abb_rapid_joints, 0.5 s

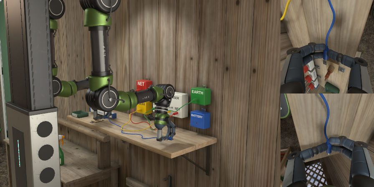R joints -1 -6 100 -6 -111 -9, 444 -227 28, 37 0 -93, 92 16 37, 3, tips 0 -7 124, 12 12 130, -12 15 131. L joints 11 -9 104 -6 -105 -18, 442 289 37, 48 -1 -88, -87 12 -48, 3, tips 0 8 123, 12 -12 130, -12 -14 130. Torso joints 831. Base. Camera -604 -1251 499, 64 75 -17, 76 -65 -1
T_ROB_R: MoveAbsJ [-0.6,-5.8,99.8,-5.8,-111.5,-8.6], vmax, fine, tool0;
T_ROB_R: g_MoveTo 3.4;
T_ROB_R: Set_thumb [0.0,-7.4,123.9];
T_ROB_R: Set_index [11.5,11.6,130.2];
T_ROB_R: Set_middle [-11.5,14.5,130.6];
T_ROB_L: MoveAbsJ [11.1,-9.3,104.0,-6.1,-104.7,-18.1], vmax, fine, tool0;
T_ROB_L: g_MoveTo 3.4;
T_ROB_L: Set_thumb [0.0,7.7,123.4];
T_ROB_L: Set_index [11.5,-11.5,130.3];
T_ROB_L: Set_middle [-11.5,-14.1,130.2];
Set_torso [830.7];
Set_base [0.0,0.0,0.0];

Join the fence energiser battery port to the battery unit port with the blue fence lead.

T_ROB_R: MoveAbsJ [13.6,-2.1,98.3,-10.2,-101.1,-47.3], vmax, fine, tool0;
T_ROB_R: g_MoveTo 0.0;
T_ROB_R: Set_thumb [0.0,7.2,114.3];
T_ROB_R: Set_index [11.5,-6.0,119.3];
T_ROB_R: Set_middle [-11.5,-4.1,119.5];
T_ROB_L: MoveAbsJ [0.1,-11.6,115.3,-0.9,-98.9,-28.2], vmax, fine, tool0;
T_ROB_L: g_MoveTo 0.0;
T_ROB_L: Set_thumb [0.0,-7.2,114.2];
T_ROB_L: Set_index [11.5,5.2,119.1];
T_ROB_L: Set_middle [-11.5,3.7,119.0];
Set_base [-0.2,0.0,0.0];
